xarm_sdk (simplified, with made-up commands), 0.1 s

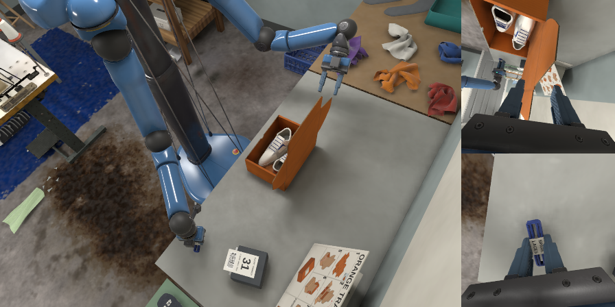R 468 -498 859, 0 0 -100, 87 50 0, 22. L 620 207 1121, 18 -80 -57, 98 21 0, 46. Base. Camera 901 -555 2030, -41 32 -85, 79 59 -15
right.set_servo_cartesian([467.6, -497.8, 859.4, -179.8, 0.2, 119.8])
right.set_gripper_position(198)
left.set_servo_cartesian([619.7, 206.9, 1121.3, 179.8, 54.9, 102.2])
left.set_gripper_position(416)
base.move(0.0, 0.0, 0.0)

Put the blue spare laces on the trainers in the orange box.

right.set_servo_cartesian([470.6, -471.1, 887.0, -179.2, -0.1, 125.8])
right.set_gripper_position(0)
left.set_servo_cartesian([619.4, 207.1, 1121.4, 179.6, 54.9, 102.0])
base.move(0.0, -0.1, 0.0)
